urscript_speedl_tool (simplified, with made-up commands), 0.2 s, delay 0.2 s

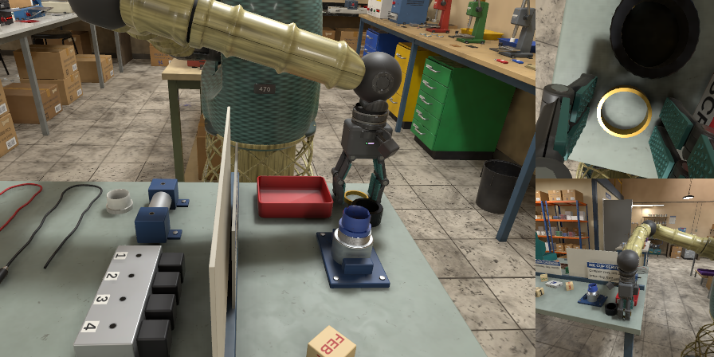R 196 389 698, 0 100 0, -100 0 -6, 63. Base. Camera 1270, 2 46 89, 100 -4 0

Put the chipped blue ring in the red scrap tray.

speedl(in_tool([-0.004, -0.002, -0.049, 0.00, 0.00, 0.00]), a=5)
rq_move(114)
set_base([0.000, 0.000, 0.00])
